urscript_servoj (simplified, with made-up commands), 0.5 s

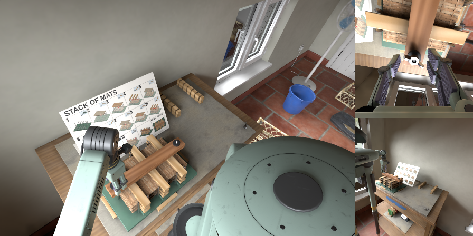R joints -61 115 57 126 51 99 34, 522 -72 188, 0 0 -100, -94 33 0, 53. Torso joints 620. Base. Camera 294 171 891, 13 -64 -76, -94 -31 11
servoj([-1.0580, 2.0047, 1.0006, 2.1956, 0.8822, 1.7227, 0.5871])
rq_move(142)
set_torso([0.620])
set_base([0.000, 0.000, 0.0000])

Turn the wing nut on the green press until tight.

servoj([-1.0700, 2.0164, 1.0071, 2.1969, 0.8781, 1.7093, -0.5949])
set_torso([0.621])
set_base([0.000, 0.000, -0.0001])
